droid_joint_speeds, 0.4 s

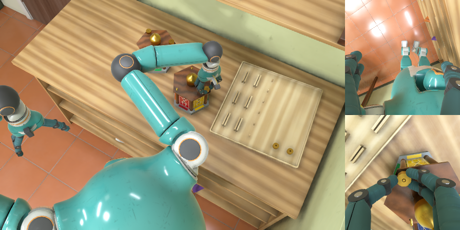R joints 126 11 112 122 81 80 -9, 327 -464 143, 0 0 -100, 10 99 0, 13, tips 0 -15 144, 12 14 145, -12 15 146. L joints 131 71 -58 121 -47 106 -1, 300 146 376, 0 0 -100, 0 -100 0, 126, tips 0 75 145, 12 -74 147, -12 -74 147. Torso joints 436. Base. Camera -225 -51 1257, 41 -19 -89, -47 -88 -3

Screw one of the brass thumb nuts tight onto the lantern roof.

[0.00, 0.00, 0.00, 0.00, 0.00, 0.01, 0.06, 1.00, 0.000, 0.000, 0.000, 0.000, 0.000, 0.002, 0.000, 0.000, 0.000, 0.00, 0.00, 0.00, 0.00, 0.00, 0.00, 0.00, 0.00, 0.000, 0.000, 0.000, 0.000, 0.000, 0.000, 0.000, 0.000, 0.000, 0.000, 0.000, 0.000, 0.000]
